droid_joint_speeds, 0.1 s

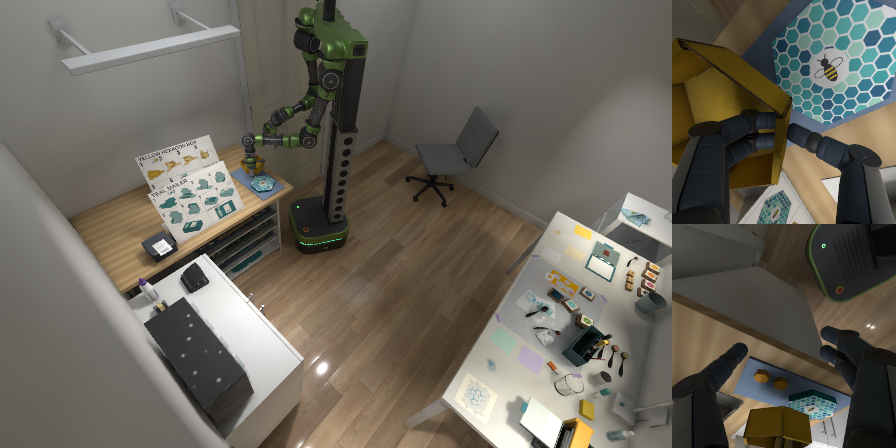R joints -33 -23 114 -38 -64 -107, 369 -105 961, 14 9 -99, -88 46 -8, 80, tips 0 -50 145, 12 48 147, -12 48 146. L joints -12 9 83 -25 -92 -91, 514 141 945, -6 -25 -97, 20 94 -26, 2, tips 0 10 129, 12 -9 130, -12 -9 130. Torso joints 827. Base. Camera 617 1722 2278, -27 -59 -76, -94 31 10

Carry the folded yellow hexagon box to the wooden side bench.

[-0.07, -0.01, 0.02, -0.04, -0.04, 0.06, 0.36, 0.000, 0.000, 0.000, 0.000, 0.000, 0.000, 0.000, 0.000, 0.000, 0.02, -0.05, 0.08, 0.01, 0.00, -0.02, 1.00, 0.000, 0.000, 0.000, 0.000, 0.000, 0.000, 0.000, 0.000, 0.000, 0.000, 0.125, -0.183, -0.46]
